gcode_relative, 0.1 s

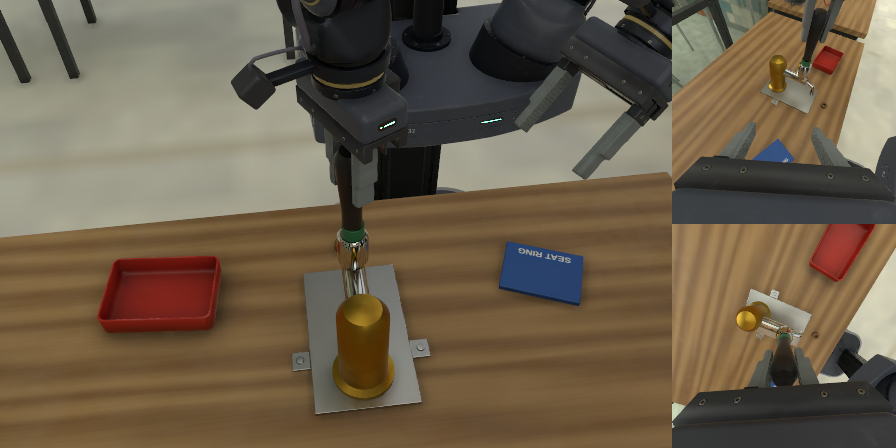R 519 -233 228, 0 0 -100, -91 -41 0, 30. L 493 -8 220, 23 -66 -72, -94 -34 0, 79. Camera 973 -305 658, -68 8 -73, 16 99 -4

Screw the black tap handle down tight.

T1 G91 G1 X0.0 Y0.0 Z0.0 A0.0 B0.0 C-11.9 S20.5
